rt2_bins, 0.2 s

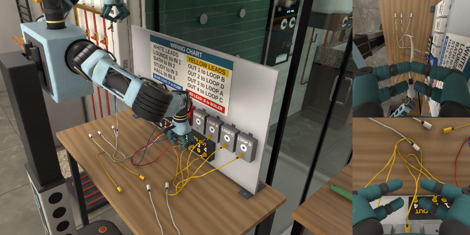R 359 -341 204, 4 1 -100, 0 100 1, 25, tips 19 -20 109, 19 21 109, -19 20 109, -19 -20 109. L 349 118 623, 0 -4 -100, 100 1 0, 0, tips 19 4 108, 19 -7 108, -19 -11 107, -19 11 107. Base. Camera -268 -1089 884, 55 68 -49, 78 -62 1

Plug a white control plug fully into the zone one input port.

0 128 128 128 128 128 128 198 128 128 128 128 128 128 128 128 128 128 128 128 128 128 128 128 128 128 255 128 128 128 128 128 128 128 128 128 128 128 128 128 128 128
